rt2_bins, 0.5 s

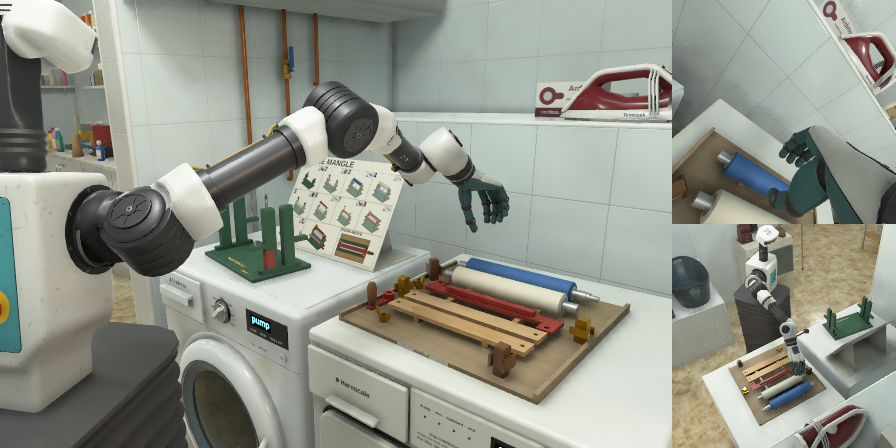R 604 -664 1014, 2 -21 -98, 79 -60 15, 44, tips 15 17 124, 21 76 125, 4 76 125, -12 77 122, -28 79 110. Base. Camera -532 -582 1306, 94 22 -26, 22 -98 -2

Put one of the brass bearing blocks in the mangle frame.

0 48 83 106 84 175 118 138 128 128 128 128 128 128 128 128 128 128 128 128 128 128 128 128 128 128
